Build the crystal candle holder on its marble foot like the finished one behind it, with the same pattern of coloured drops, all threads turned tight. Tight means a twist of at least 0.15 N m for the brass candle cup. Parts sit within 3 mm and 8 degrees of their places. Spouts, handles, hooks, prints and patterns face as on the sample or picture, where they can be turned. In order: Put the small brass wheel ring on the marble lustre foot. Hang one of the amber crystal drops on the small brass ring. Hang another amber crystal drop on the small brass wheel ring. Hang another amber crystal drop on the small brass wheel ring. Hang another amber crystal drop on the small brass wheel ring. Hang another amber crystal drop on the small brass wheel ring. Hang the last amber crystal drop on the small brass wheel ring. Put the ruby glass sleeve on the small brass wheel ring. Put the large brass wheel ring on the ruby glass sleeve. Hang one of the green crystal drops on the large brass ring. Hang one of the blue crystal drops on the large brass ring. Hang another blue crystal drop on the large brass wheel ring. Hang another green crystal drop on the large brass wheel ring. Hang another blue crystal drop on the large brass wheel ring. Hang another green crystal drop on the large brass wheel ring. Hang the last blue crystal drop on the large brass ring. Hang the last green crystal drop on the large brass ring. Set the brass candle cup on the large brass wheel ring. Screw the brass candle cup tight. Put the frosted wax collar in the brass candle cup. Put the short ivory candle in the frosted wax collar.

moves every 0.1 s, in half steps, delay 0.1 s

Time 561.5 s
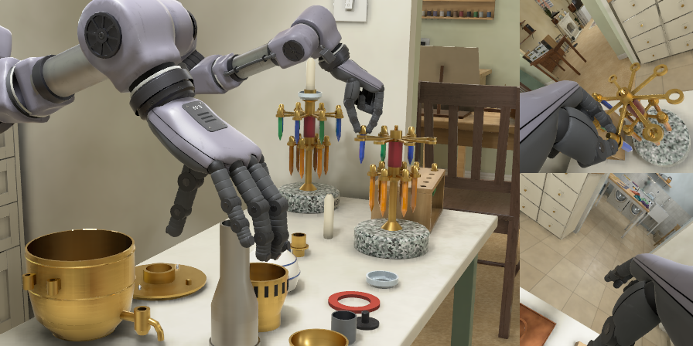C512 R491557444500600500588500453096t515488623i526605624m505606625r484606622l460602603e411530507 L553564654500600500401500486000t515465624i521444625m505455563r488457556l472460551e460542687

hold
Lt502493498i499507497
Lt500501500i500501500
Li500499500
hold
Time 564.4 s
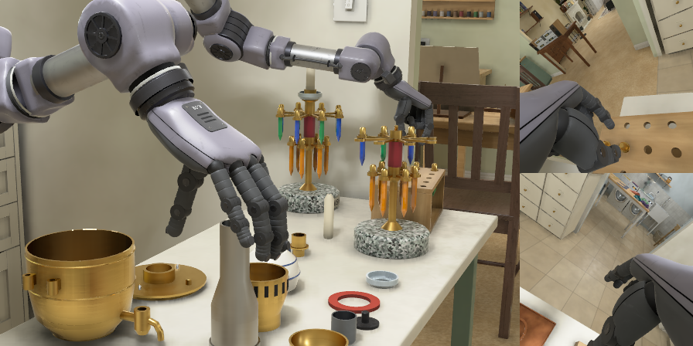C512 R490557444500600500588500453096t515488623i526605624m505606625r484606622l460602603e411530507 L590580703499600500402499478011t515472624i522435626m505457574r489460566l473463560e483522707

L564536540501498499500
L548526525
L527518512
L513510501
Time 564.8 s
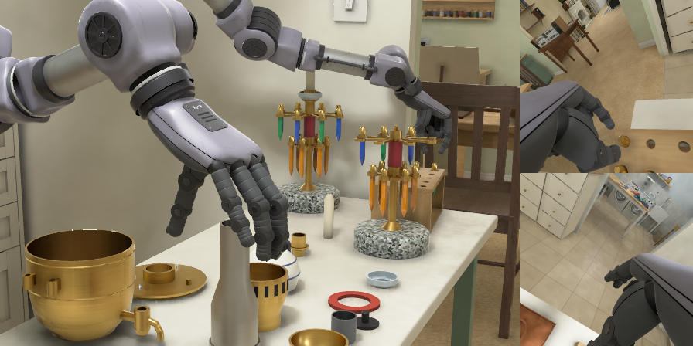C512 R491557444500600500588500453096t515488623i526605624m505606625r484606622l460602603e411530507 L602586712500600499403500477012t515472624i522435626m505457574r489460566l473463560e499520692

hold
hold
hold
hold
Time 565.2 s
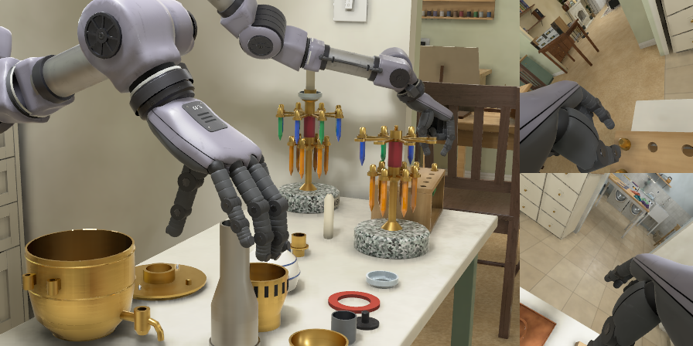C512 R491557444500600500588500453096t515488623i526605624m505606625r484606622l460602603e411530507 L603587712500600500403500477012t515472624i522435626m505457574r489460566l473463560e502519689

hold
L500500497
hold
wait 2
L500518500
